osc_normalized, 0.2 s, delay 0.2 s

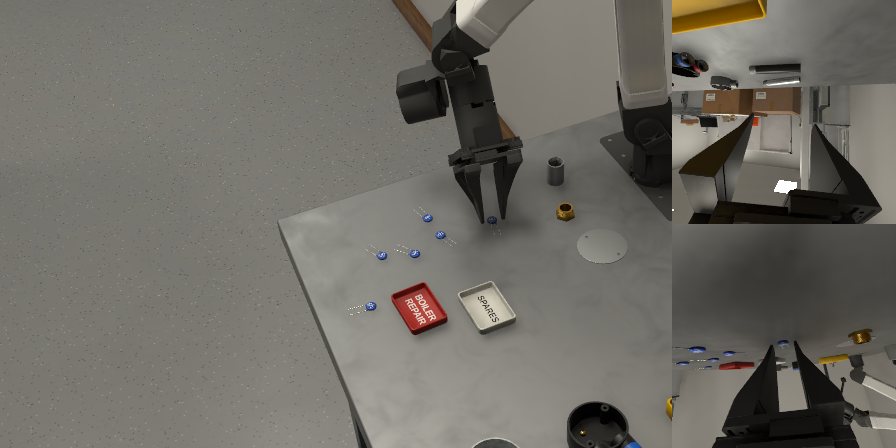R 304 -310 13, 10 69 -72, -99 14 -1, 26. L 285 315 137, 82 -19 -55, 32 94 14, 75. Camera 685 635 960, -13 -73 -67, -94 30 -14

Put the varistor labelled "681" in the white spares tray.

[-0.003, 0.000, -0.002, -0.001, 0.008, -0.004, 0.49, 0.000, 0.000, 0.000, 0.000, 0.000, 0.000, -1.00]
